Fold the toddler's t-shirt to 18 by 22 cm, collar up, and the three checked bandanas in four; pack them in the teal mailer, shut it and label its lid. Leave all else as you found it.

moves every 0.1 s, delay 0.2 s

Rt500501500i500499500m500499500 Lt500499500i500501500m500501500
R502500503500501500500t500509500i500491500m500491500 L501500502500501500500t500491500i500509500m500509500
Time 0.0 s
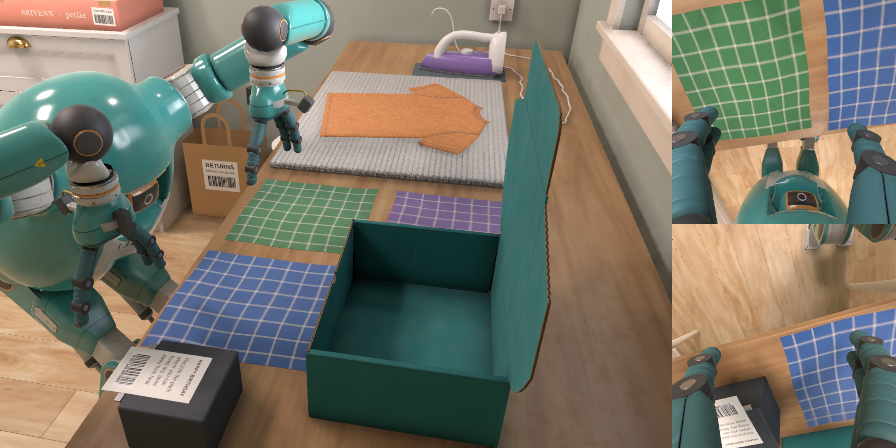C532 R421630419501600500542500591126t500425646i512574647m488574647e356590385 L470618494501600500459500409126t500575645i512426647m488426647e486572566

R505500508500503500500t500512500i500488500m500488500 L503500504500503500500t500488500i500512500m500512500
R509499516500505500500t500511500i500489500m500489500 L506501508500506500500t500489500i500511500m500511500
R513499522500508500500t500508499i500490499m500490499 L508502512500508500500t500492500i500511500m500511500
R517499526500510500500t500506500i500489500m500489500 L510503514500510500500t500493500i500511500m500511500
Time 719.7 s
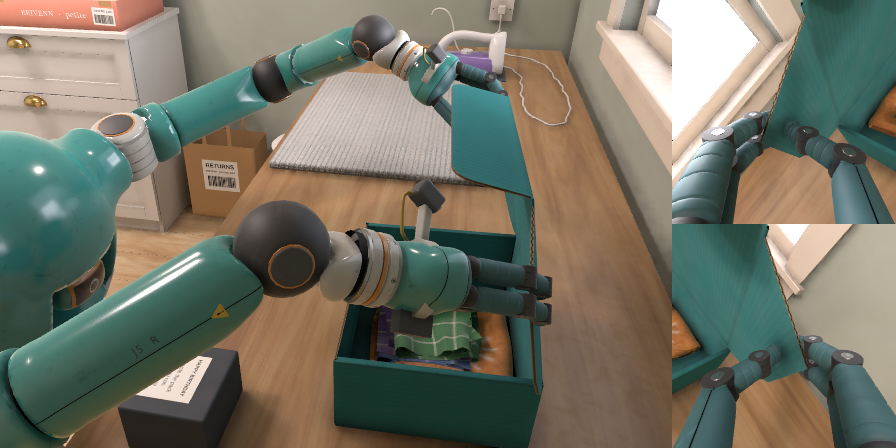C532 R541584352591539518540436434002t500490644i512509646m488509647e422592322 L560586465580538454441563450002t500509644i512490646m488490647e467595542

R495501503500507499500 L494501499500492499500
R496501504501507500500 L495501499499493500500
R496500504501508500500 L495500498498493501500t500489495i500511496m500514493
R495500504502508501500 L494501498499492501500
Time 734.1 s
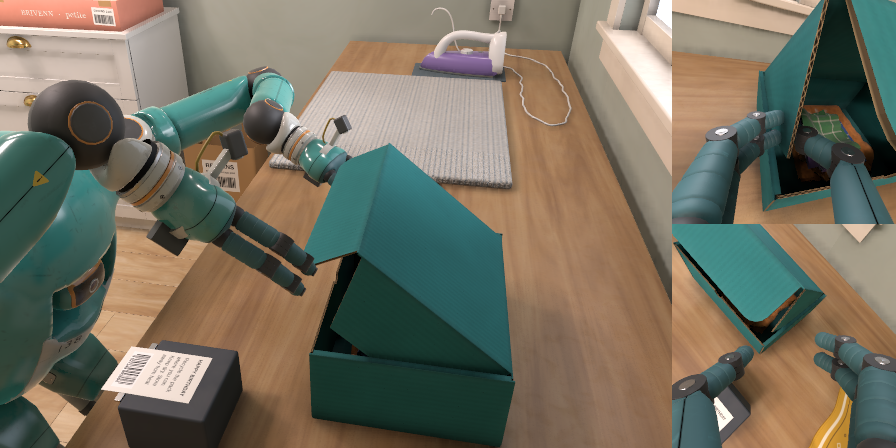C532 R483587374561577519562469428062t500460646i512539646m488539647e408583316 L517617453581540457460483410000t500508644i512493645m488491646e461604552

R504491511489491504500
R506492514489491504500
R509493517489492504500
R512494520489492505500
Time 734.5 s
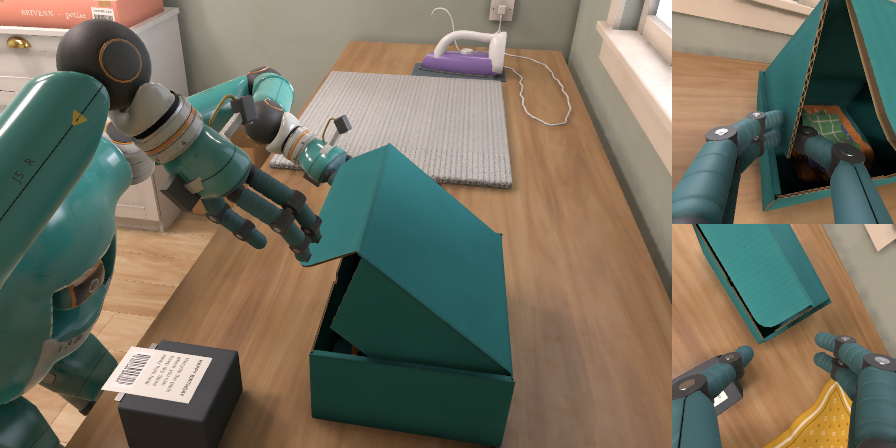C532 R484582379553584514573463443062t500460646i512539646m488539647e418578324 L517617453581540457460483410000t500508644i512493645m488491646e461604552

R513495523490491505500
R514495524490491504500
R515496524490492504500
R515498523490492504500e515487532
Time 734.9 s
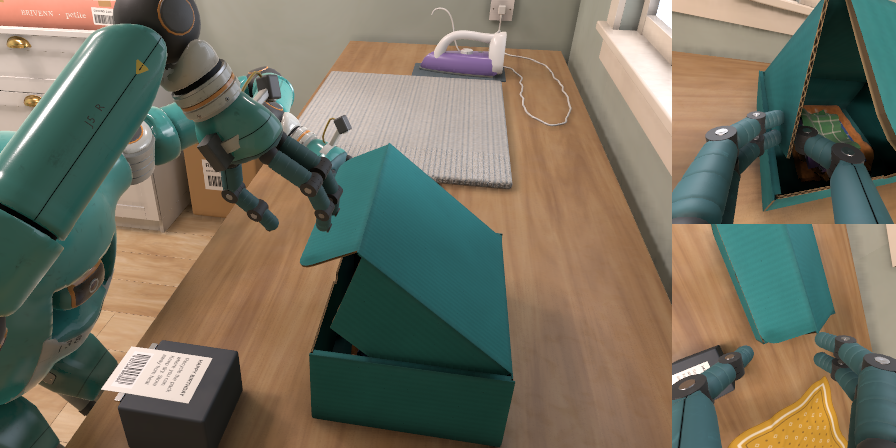C532 R489580388545589507583461460062t500460646i512539646m488539647e428572337 L517617453581540457461483410000t500508644i512493645m488491646e461604552

R514500522491493503500
R513502519494495502500
R514504518496497502500
R514507518497497501500
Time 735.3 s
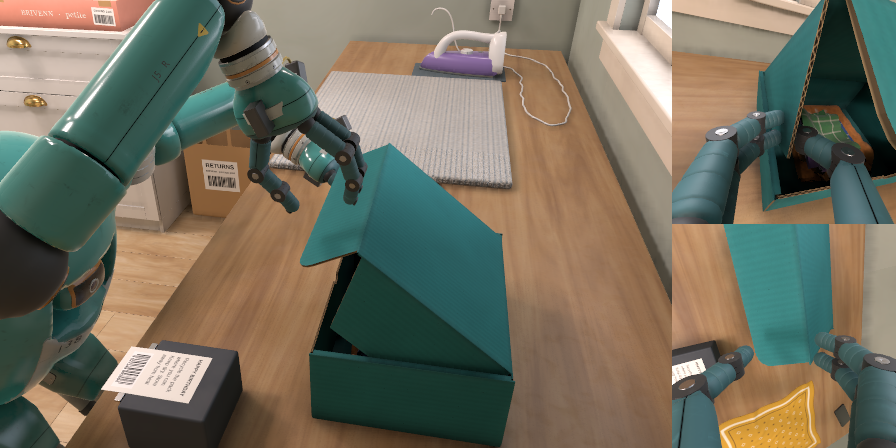C532 R495579398540592499589461475062t500460646i512539646m488539647e434568350 L517617453581540457460483410000t500508644i512493645m488491646e461604552

R514509518497497501500
R513511516497497501500
R512511514497497501500
R509509511497498500500
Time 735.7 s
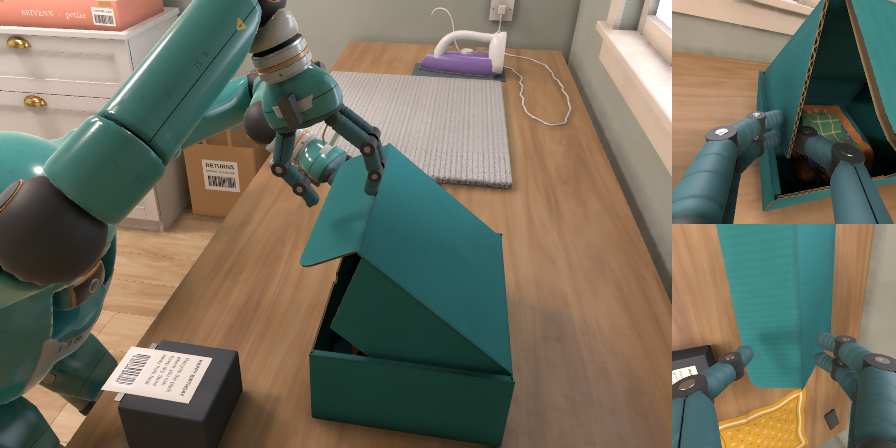C532 R501582405537593496591463481062t500460646i512539646m488539647e439569359 L517617453581540457460483410000t500508644i512493645m488491646e461604552

R507507508498499500500
R503504504
R501502501
hold
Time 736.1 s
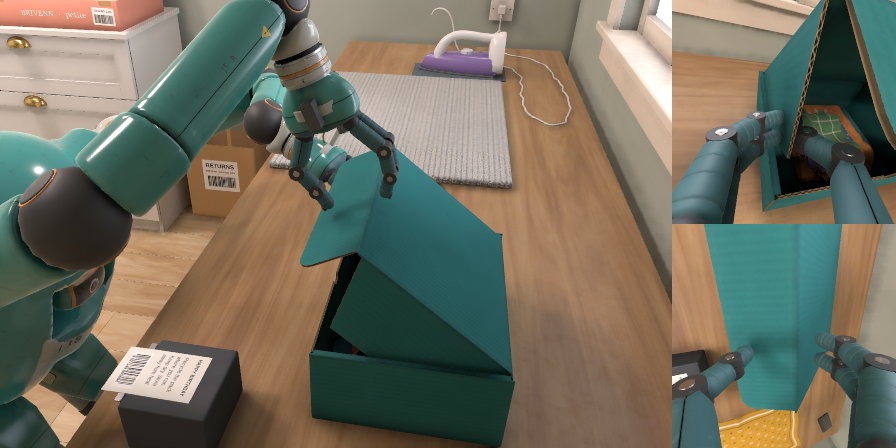C532 R505586409537593493591463484062t500460646i512539646m488539647e441570364 L517617453581540457460483410000t500508644i512493645m488491646e461604552

hold
Lt500493497i500502500m500506498
Lt500499500i500501500m500501500
Lt500502500i500499500m500499500
Lt500503500i500497500m500497500
Lt500503500i500496500m500496500
Lt500508500i500491500m500491500
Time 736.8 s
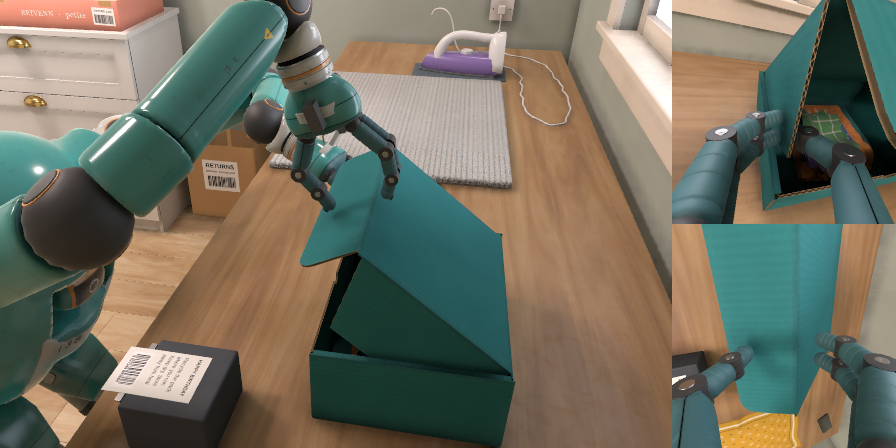C532 R505586409537593494591463484062t500460646i512539646m488539647e441570363 L517617453581540457460483410003t500511645i512491646m488490646e461604552

Lt500516500i500483500m500484500
Lt500523500i500476500m500477500
Lt500527501i500472501m500473501
Lt500521500i500478500m500479500
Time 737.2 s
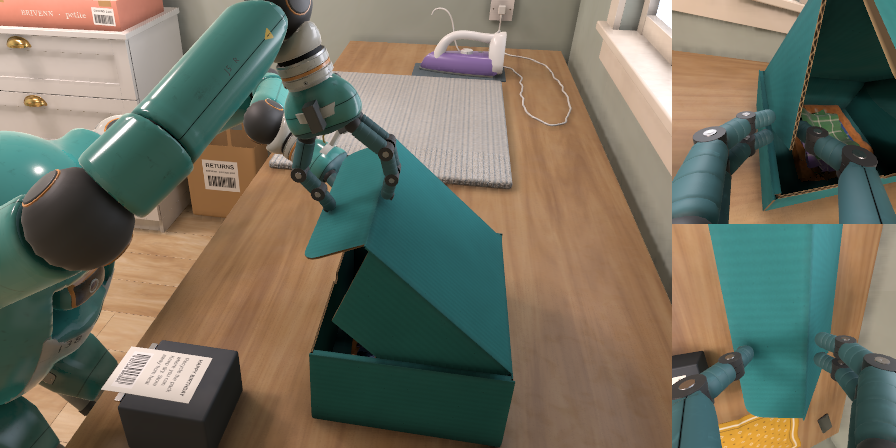C532 R505586409537593494591463484062t500460646i512539646m488539647e441570363 L517617453581540457460483410033t500526645i512476646m488475646e461604552

Lt500513500i500487500
Li500494500
hold
hold
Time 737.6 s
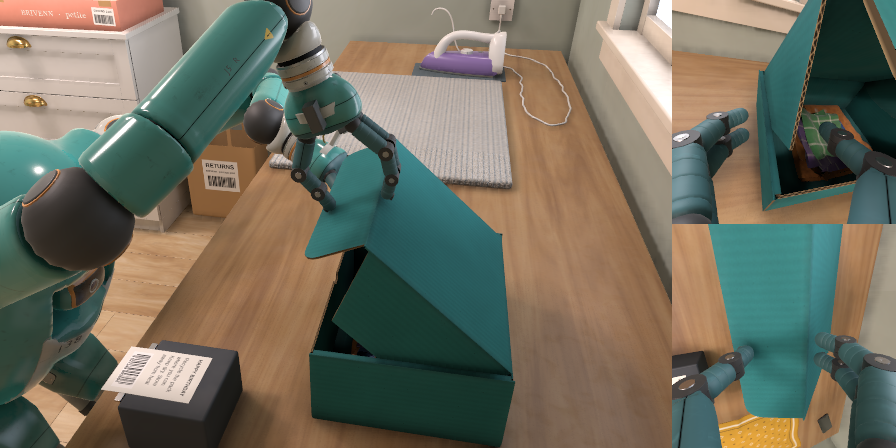C532 R505586409537593494591463484062t500460646i512539646m488539647e441570363 L517617453581540457460483410075t500546646i512455647m488454646e461604552

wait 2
L497499501
L492496503
L485492508499500501500
L480490514499499503500
L484489520498498507500
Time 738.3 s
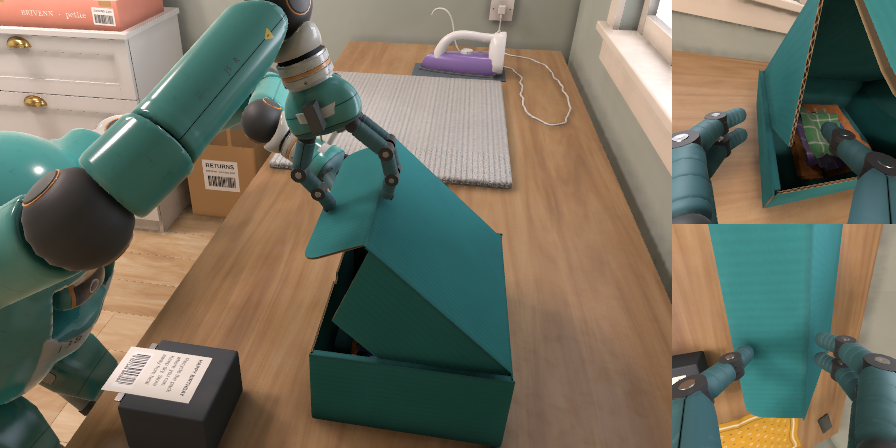C532 R505586409537593494591463484062t500460646i512539646m488539647e441570363 L514616454581540457460482410075t500547646i512454647m488454646e458602554

L494491524496496511500
L501492524494494514500
L504494522494494515500
L507495519494495515500
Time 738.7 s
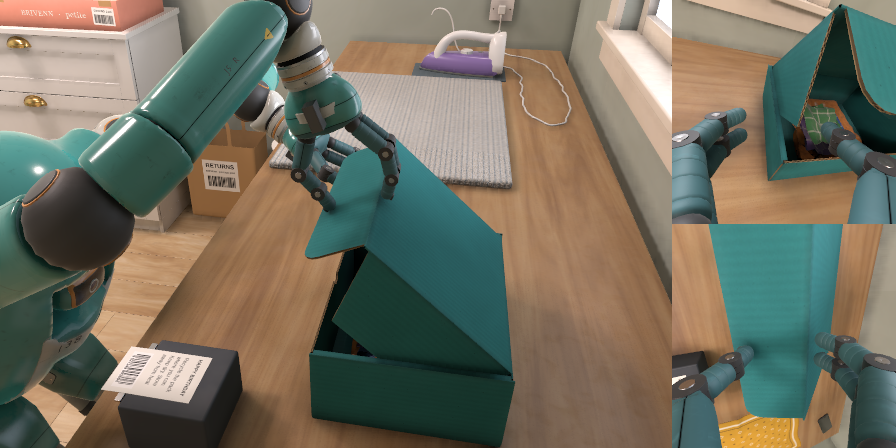C532 R505586409537593494591463484062t500460646i512539646m488539647e441570363 L509612463577548458467474409075t500547646i512454647m488454646e449596560

L513496515494494514500
L520497511494494514500
L525498508494495515500
L529498506494495515500e518504487
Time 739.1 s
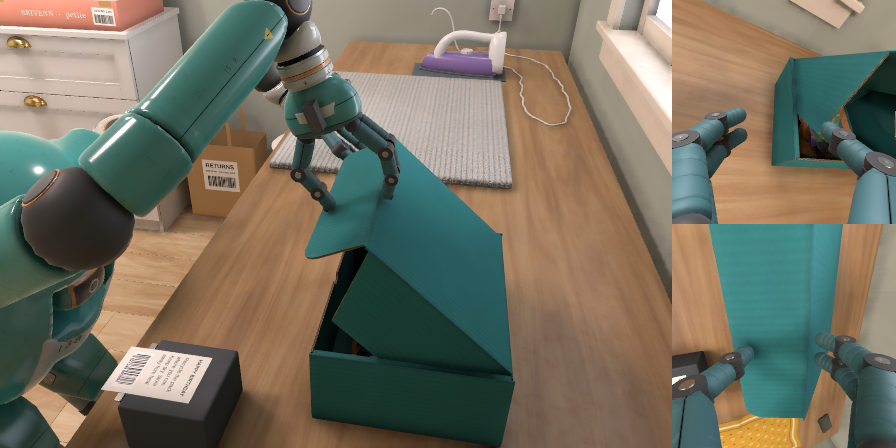C532 R505586409537593494591463484062t500460646i512539646m488539647e441570363 L514610471569560460483460410075t500547646i512454647m488454646e448595561

L531498503494494514500e522503482
L532498500494494514500
L531500497494494514500
L530502494494494514500
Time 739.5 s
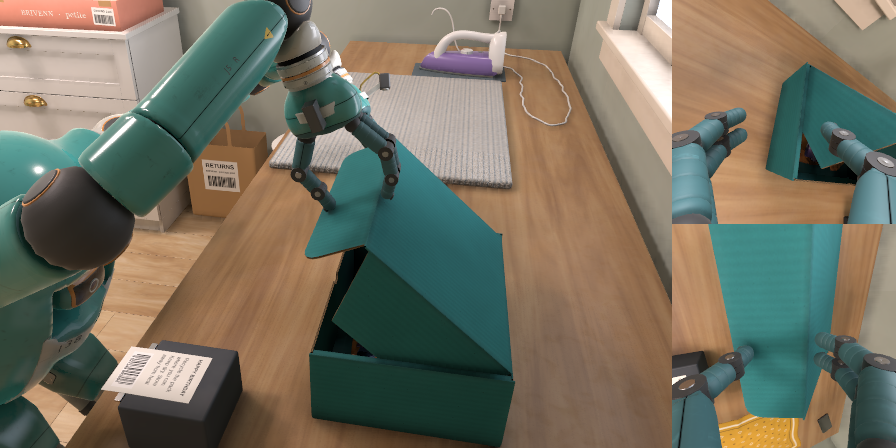C532 R505586409537593494591463484061t500460645i512539646m488539647e441570363 L526609473557571459501450413075t500547646i512454647m488454646e457597554

L531504492494494514500
L532508491494494514500
L533511490494494514500
L533513490494494514500
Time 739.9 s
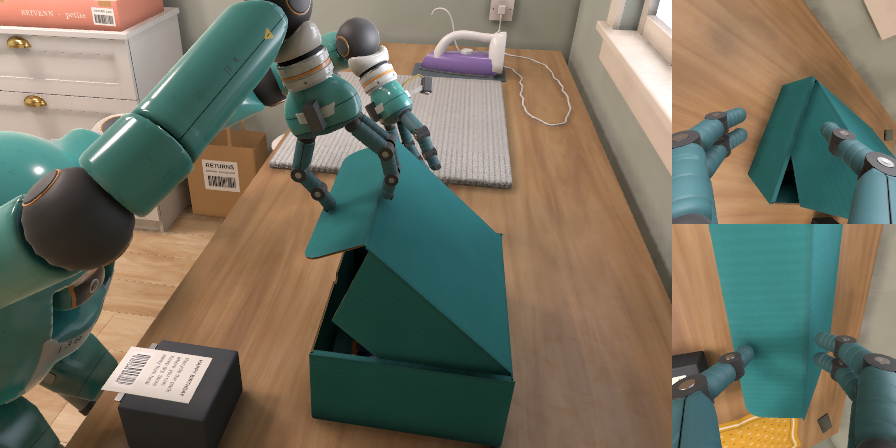C532 R505586409537593494591463484061t500460645i512539646m488539647e441570363 L539611470544579457520445419075t500547646i512454647m488454646e468599541

L531514490494494514500
L527518490495494513500
L524521490496495510500
L521524489496496508500
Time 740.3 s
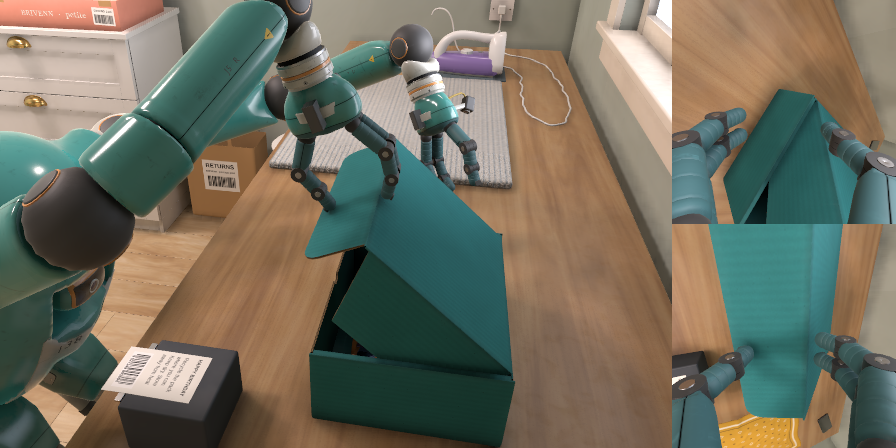C532 R505586409537593494591463484062t500460645i512539646m488539647e441570364 L552617465530583453538444426075t500547646i512454647m488454646e477600524

L518528489497496507500
L514527491498497505500
L510522493499498503500
L506514496499499502500
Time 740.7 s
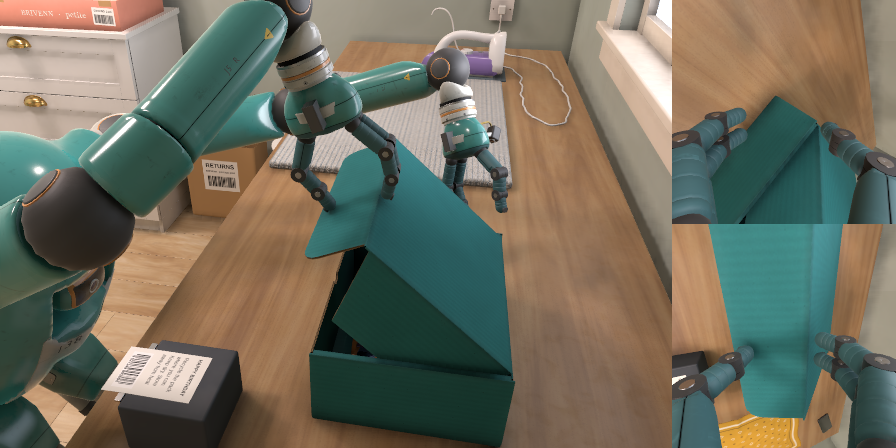C532 R505586409537593494591463484062t500460645i512539646m488539647e441570363 L561628460522584450549446432075t500547646i512454647m488454646e481603512

hold
hold
hold
L500500500
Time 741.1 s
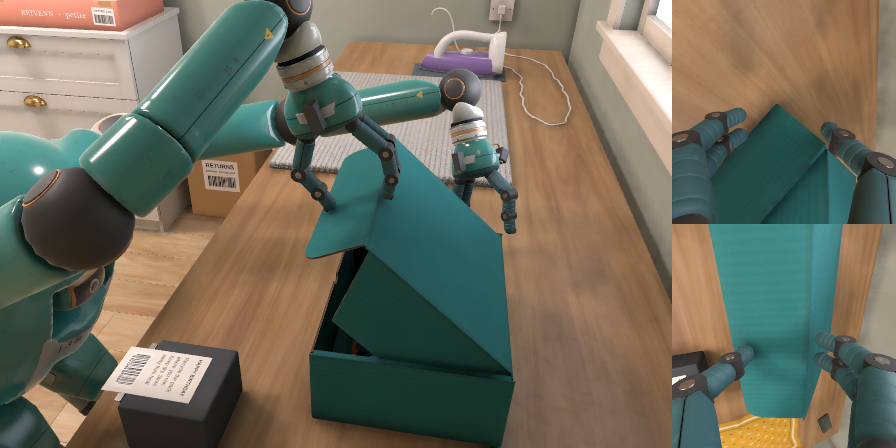C532 R505586409537593494591463484061t500460645i512539646m488539647e441570363 L563633459521584450551447433075t500547646i512454647m488454646e481604509

R501500502 L500501499
R502500506 L500502498
R503500511 L501504496
R504500515 L501506494
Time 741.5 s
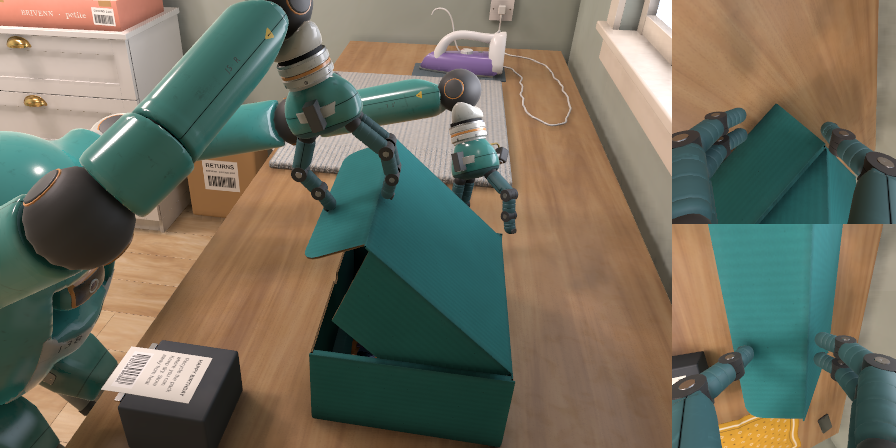C532 R505586410537593494591463484062t500460645i512539646m488539647e441570365 L563633458521584450551447433075t500547646i512454647m488454646e481604509

R505500518 L500507492
R505500519 L499507491
R505501519t500499500 L498506490
R504501518 L498505490
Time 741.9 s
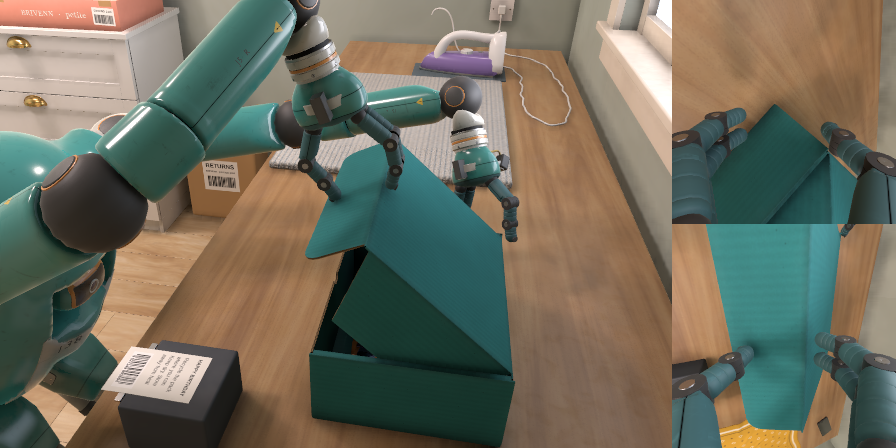C532 R507586418537593494591463484062t500460645i512539646m488539647e443569372 L563636455521584450552447433075t500547646i512454647m488454646e481606507

R504501516 L498504492
R504500515 L498502494
R504501514 L499501497
R503501513t500501500e499497513
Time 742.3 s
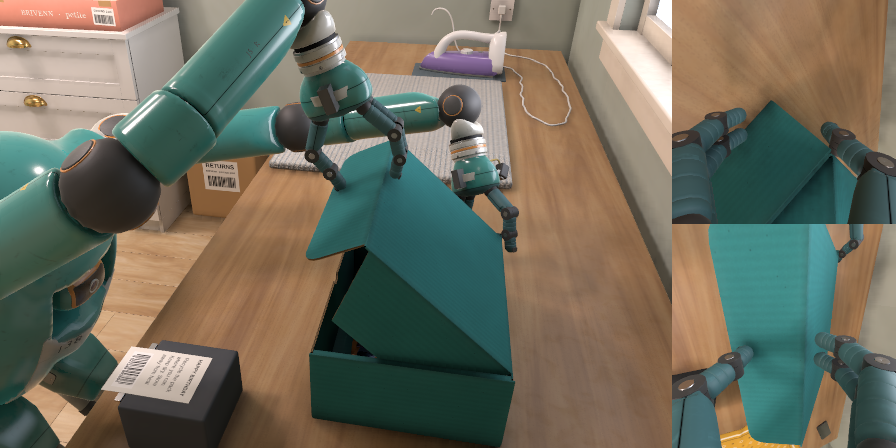C532 R509586425537593494591463484062t500459645i512539646m488539647e444569380 L562637452521584450551447433075t500547646i512454647m488454646e482607507

R502503512
R500506511
R499512509
R500515505
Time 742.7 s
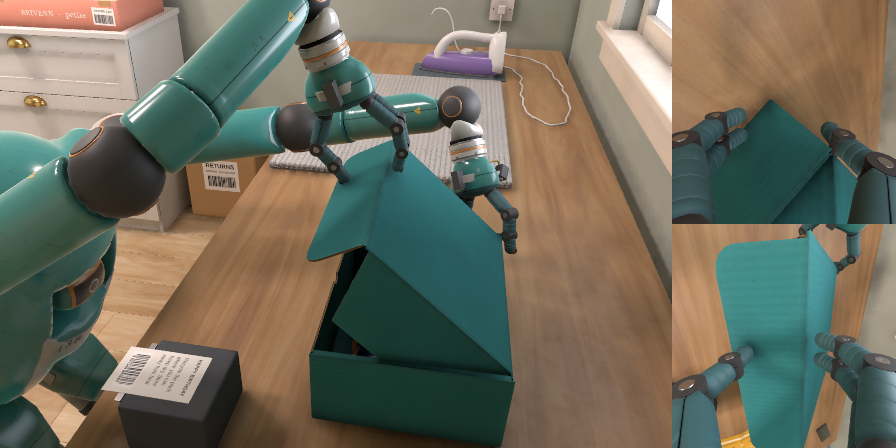C532 R509588430537593493591463484062t500460645i512539646m488539647e444569385 L562638451521584450551447433075t500547646i512454647m488454646e482607507

R500517501
R500517500
R501514500
R501510500
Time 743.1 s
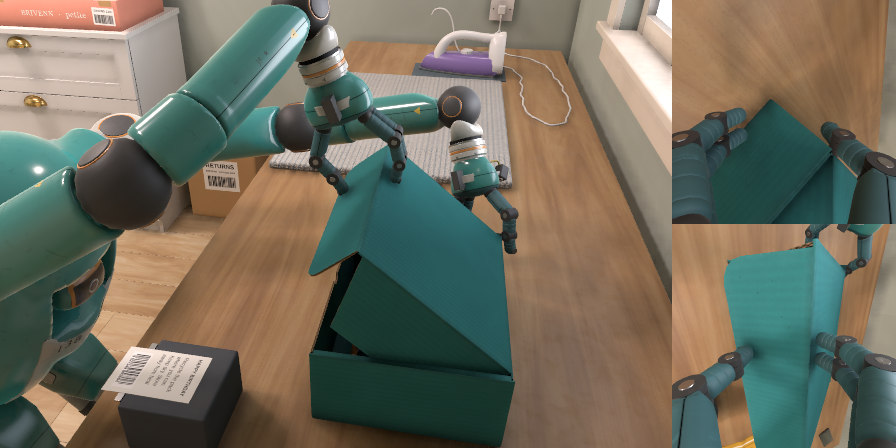C532 R509594431537593493591462484063t500459645i512540646m488540647e445572382 L562638451521584450551447433075t500547646i512454647m488454646e482607507

R501508499
hold
Rt500502500
R501501500500500500500i500498501
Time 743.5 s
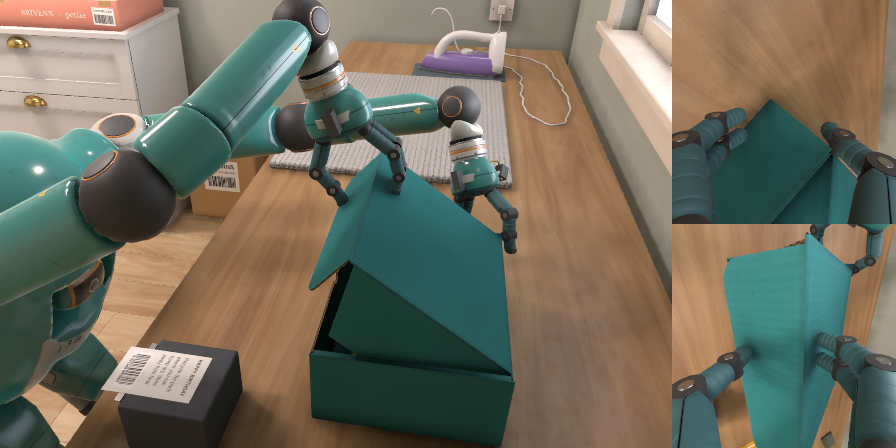C532 R509597431537593494591462484064t500459645i512540646m488540647e446574380 L562638451521584450551447433075t500547646i512454647m488454646e482607507

hold
R501502500t500503500
R501504500m500498499
R501506499500500499500i500498500
R501509499500500498500t500503500
R501511499499500497500
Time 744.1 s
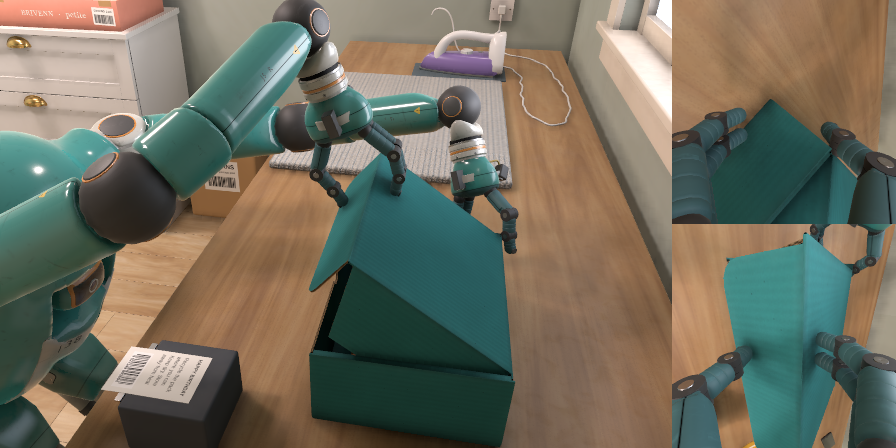C532 R509598431538592494591462484063t500459646i512539647m488539646e446574380 L562637451521584450551447433075t500547646i512454647m488454646e482607507

R502512499499500496500t500504500
R502512499499500495500m500500501e500502490
R502513500499500494500i500498499
R501513500499500495500
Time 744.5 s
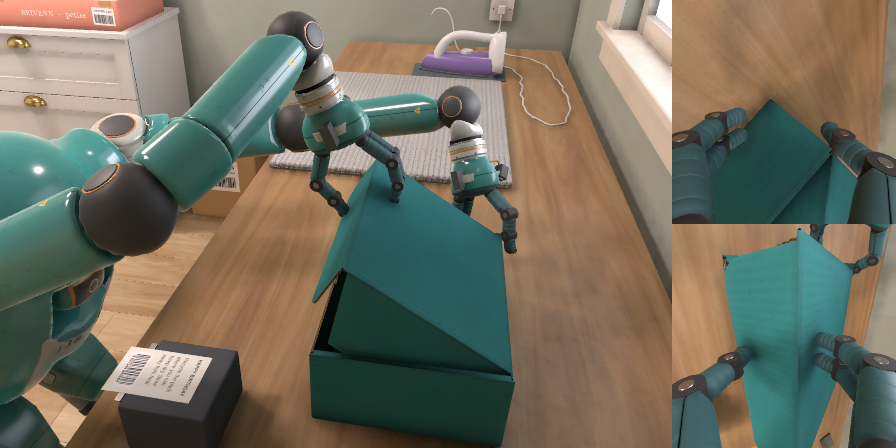C532 R510602431543590493589457485062t500459646i512539647m488538646e447576376 L562637451521584450551447433075t500547646i512454647m488454646e482607507

R501512500499500496500
R501510499499500496500i500499500
R501508499500500497500
R501506499
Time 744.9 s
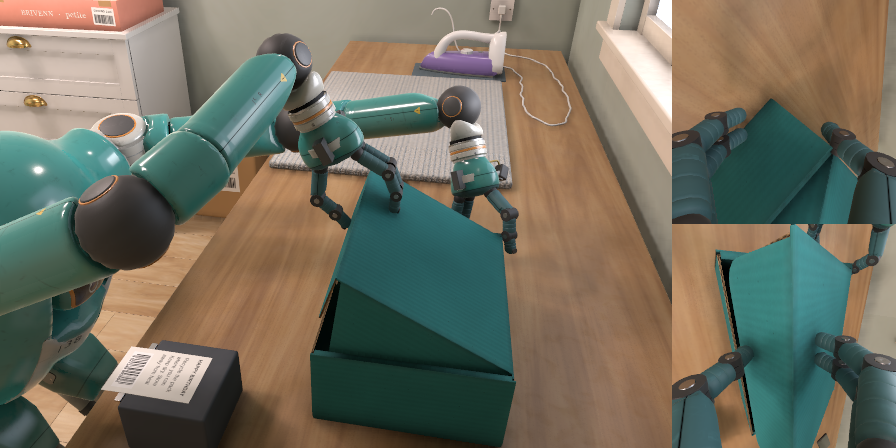C532 R510606431549587491585450486062t500460646i512538646m488539647e447577373 L562638451521584450551447433076t500547646i512454647m488454646e482607507

hold
hold
hold
R502503499499500499500i500500501
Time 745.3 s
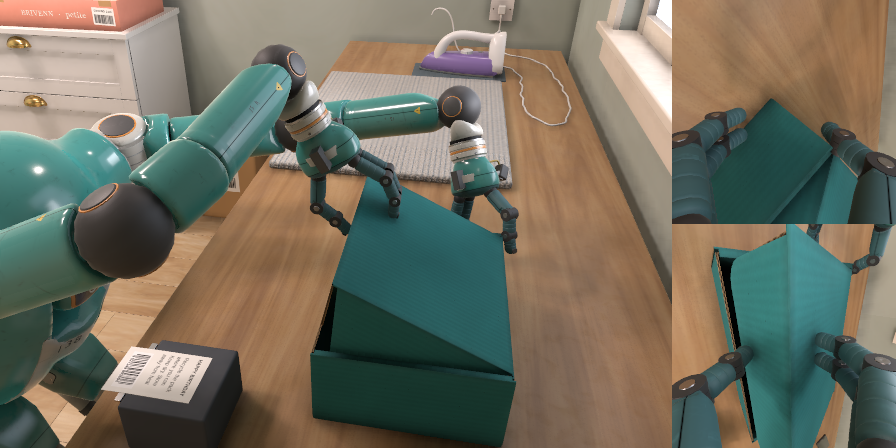C532 R510608431551585492584448485062t500460646i512539646m488539647e447578372 L562637451521584450551447433076t500547646i512454647m488454646e482607507

R503504499
R503506499500500498500
R502507500500500497500t500503499
R500508500499500496500
R499509500499500496500
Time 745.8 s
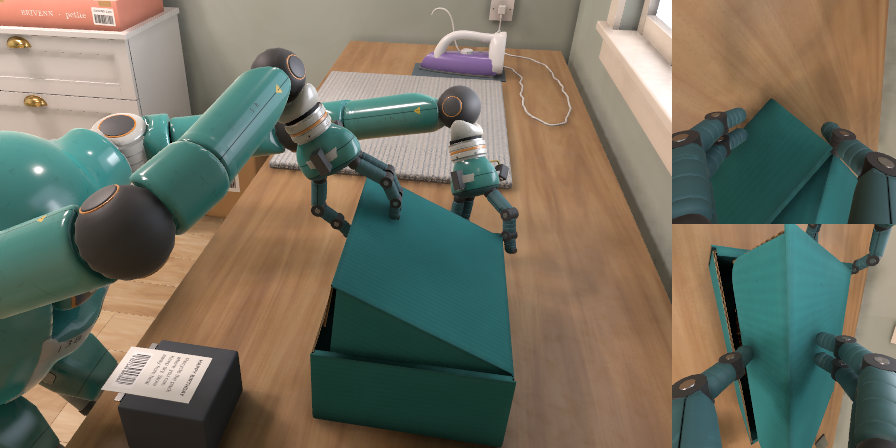C532 R510609431553584491583446486062t500460646i512539647m488539647e448579371 L562637451521584450551447433076t500547646i512454647m488454646e482607507

R499509500499500496500
R498508500499500496500t500502500
R498508500499500496500i500498500 Lt500499499
R498508500500500496500
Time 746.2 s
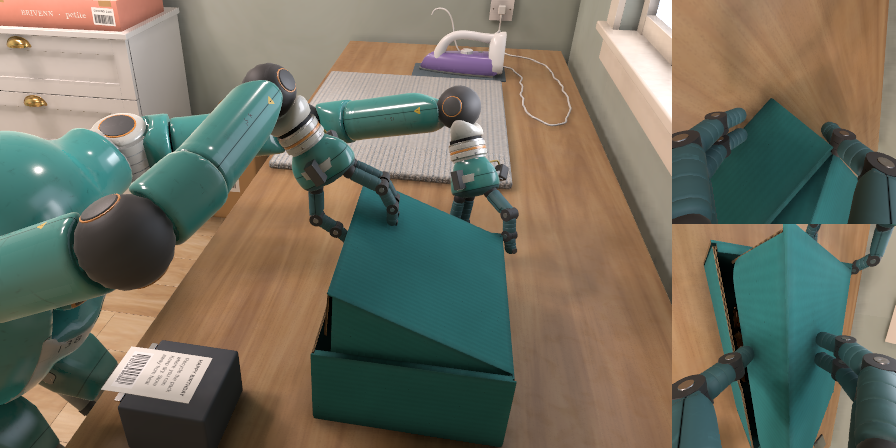C532 R510612431558581490580441487062t500461645i512540647m488539647e448580369 L562638451521584450551447433076t500547646i512454647m488454646e482607507

R499506500500500497500t500502501
R499504500m500498500
R500502500500500499500t500501501
Ri500497499 Lt500500501
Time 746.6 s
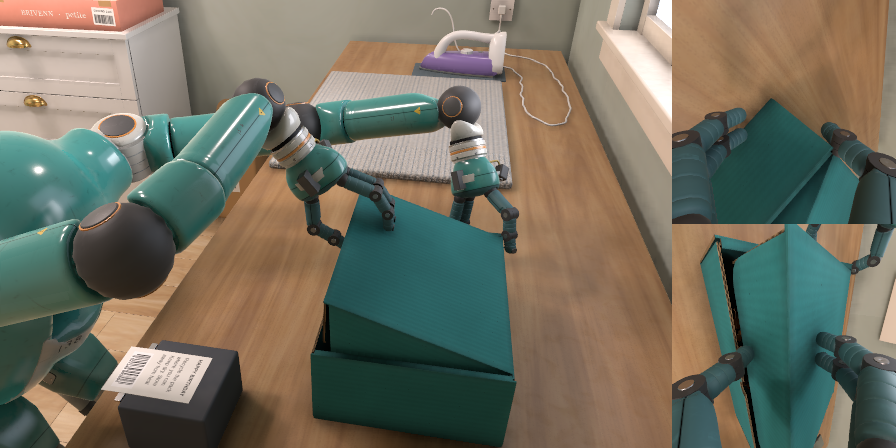C532 R509615432562578490576437487062t500460645i512540647m488540647e448581367 L562638451521584450551447433075t500547645i512454647m488454646e482607507

Rt500501500
hold
hold
R500500500500500502500
R499499500500500505500
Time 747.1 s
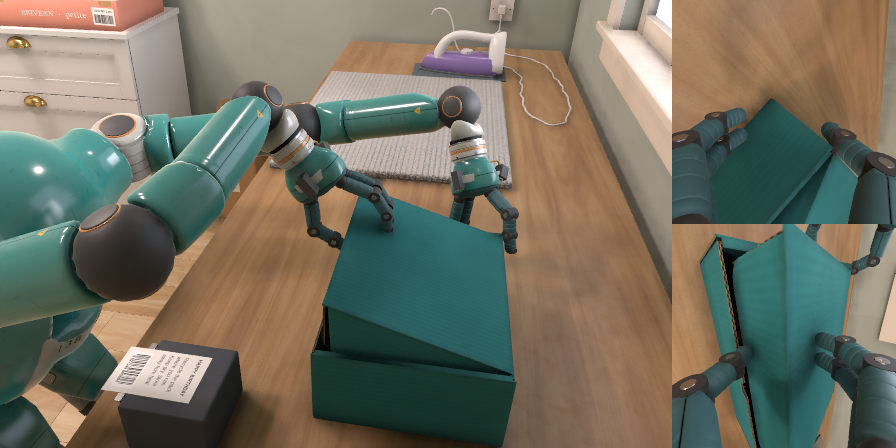C532 R509615432563577490576436487062t500460646i512539646m488539647e448581367 L562637451521584450551447433076t500547646i512454647m488454646e482607507

R499499500501500507500m500498499
R499499500502500510500t500502499
R499499500502500512500
R498499500502500513500
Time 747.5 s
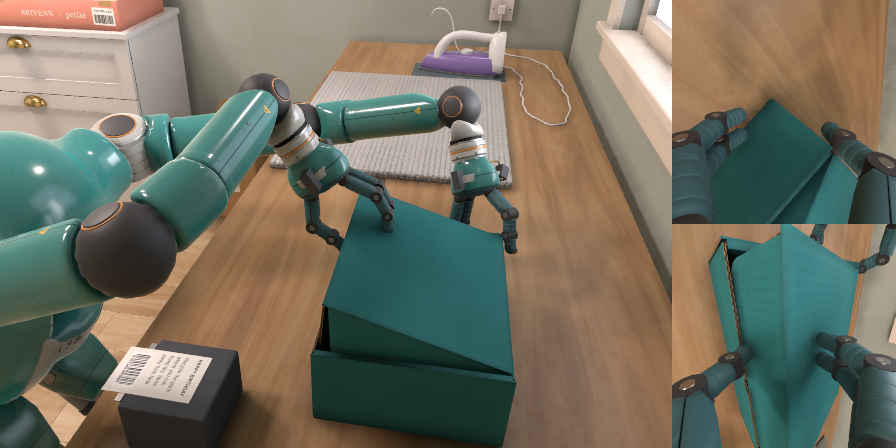C532 R508615432554583491582445486063t500460646i512539646m488540646e448581369 L562637451521584450551447433076t500547646i512454647m488454646e482607507

R498501500502500513500t500499500m500497500e501498509
R498503500502500513500
R497506501502500513500
R497509501502500513500
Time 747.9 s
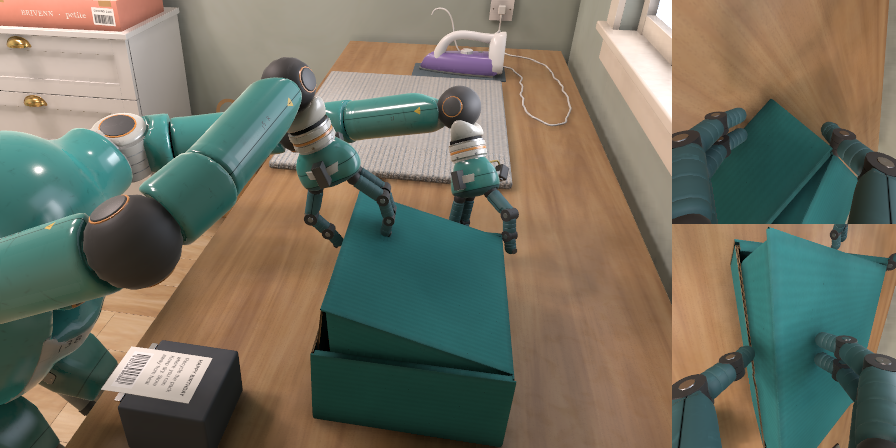C532 R507615432537593494591462485061t500461645i512539646m488539646e449581373 L562637451521584450551447433076t500547646i512454647m488454646e482607507

R497511501502500511500
R497513500501500509500
R498514500501500506500i500497500
R499512500501501504500i500497501m500497501
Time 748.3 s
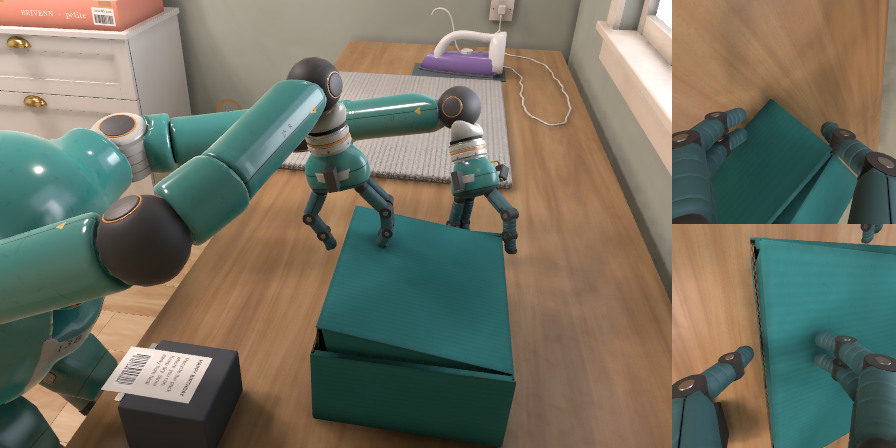C532 R505619432521598497596478484062t500460645i512539646m488539646e450584376 L562638451521584450551447433076t500547646i512454647m488454646e482607507

R499509500500501503500i500498501
R500507500500500502500
Rm500498500
Ri500499500m500499500
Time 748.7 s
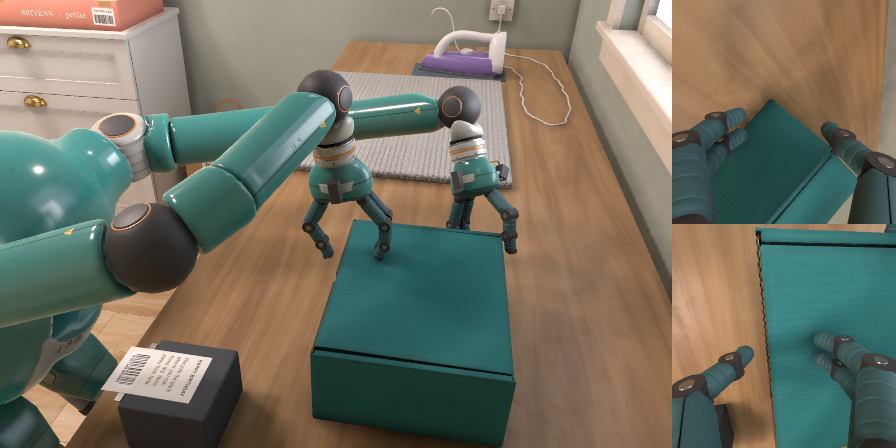C532 R505623432517598497597483483061t500460645i512538647m488538647e451587376 L562638451521584450551447433076t500547646i512454647m488454646e482607507

hold
Ri500500499
R500499500t500504500i500495499m500495499 L500500501t500497500i500504500m500504500
R499493500500500499500t500512500i500488499m500487499 L504497505t500496500i500505500m500505500
R498486499499500497500t500512500i500488500m500488500 L509493510t500496500i500505500m500505500
R497480497499500494500t500512500i500489500m500488500 L507487514t500502500i500505500m500505500
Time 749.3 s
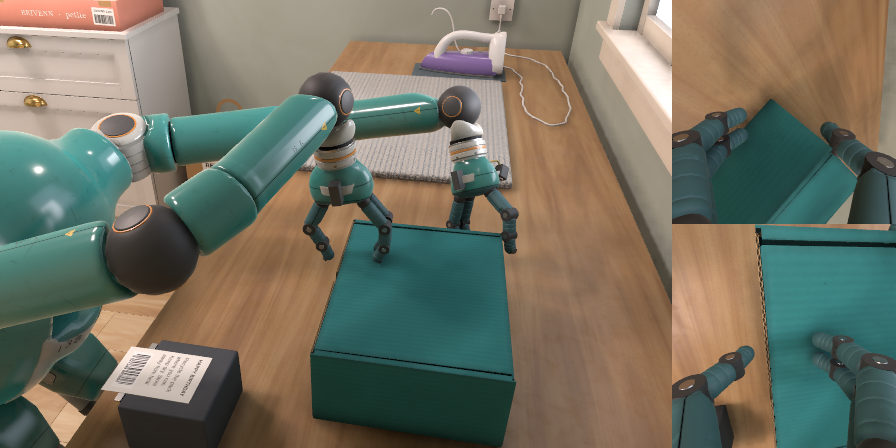C532 R505622432517598497597482484052t500464645i512533646m488533646e451586376 L562637452521584450551447433071t500545646i512457647m488457646e482606506

R496478494499500490500t500503500i500498500m500498500 L503484516i500505500m500505500
R495479489498500487500t500513496i500490497m500490497 L498482516i500505500m500505500
R494482484497500485500t500502500i500499500m500499500e489486473 L494482515i500505500m500505500
R494486481497500484500t500511497i500492498m500491498 L491482511i500505500m500505500
